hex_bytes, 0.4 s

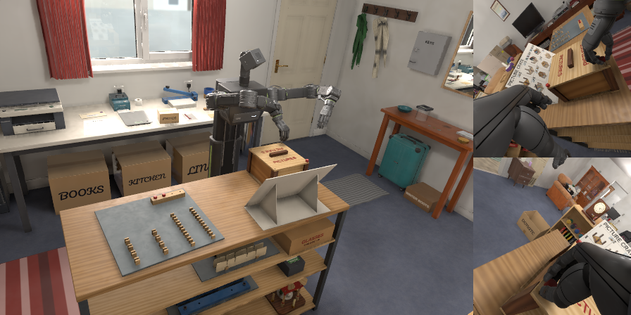R 363 885 1881, 2 100 -2, 70 -3 -71, 9, tips 13 28 104, 17 47 105, 4 52 105, -10 44 102, -23 46 92. L 582 781 1912, 0 100 0, 48 0 88, 81, tips 13 10 103, 18 -89 104, 3 -90 105, -11 -90 102, -24 -88 86. Base. Camera 1079, 4 48 87, 100 -9 0

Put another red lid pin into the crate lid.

8077EE8728028007F3FFF800800800800800800800800800800800800800800800800800800800800800000800800800800800800800800800800800800800800800800800800
